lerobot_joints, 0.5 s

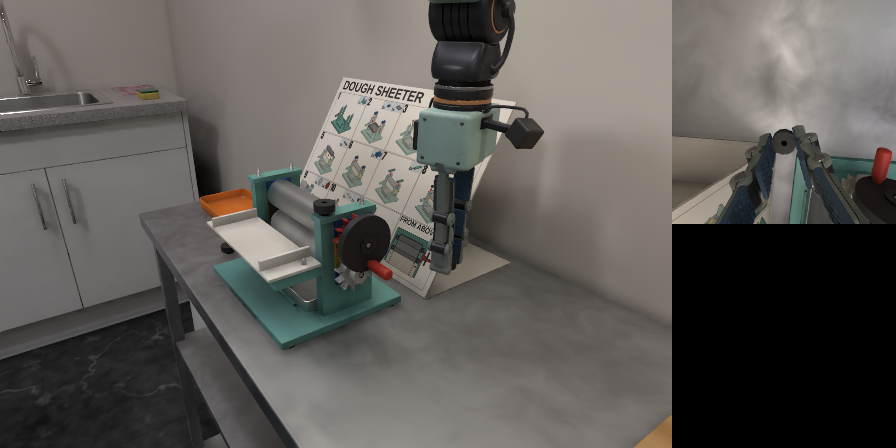R joints 19 48 25 88 -24 50 -96, 587 -15 899, -1 1 -100, -93 -36 0, 24. Torso joints 386. Base. Camera 186 -389 1171, 49 78 -40, 84 -54 -2
{"j1.pos": 18.7, "j2.pos": 47.8, "j3.pos": 25.2, "j4.pos": 87.7, "j5.pos": -23.7, "j6.pos": 50.2, "j7.pos": -96.4, "grip.pos": 17, "t1.pos": 386.1, "forward.pos": 0.0, "left.pos": 0.0, "turn_left.pos": 0.0}

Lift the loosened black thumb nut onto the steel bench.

{"j1.pos": 14.4, "j2.pos": 54.5, "j3.pos": 18.0, "j4.pos": 86.8, "j5.pos": -21.7, "j6.pos": 41.7, "j7.pos": -78.3, "grip.pos": 0, "t1.pos": 386.1, "forward.pos": -0.1, "left.pos": 0.1, "turn_left.pos": 0.0}
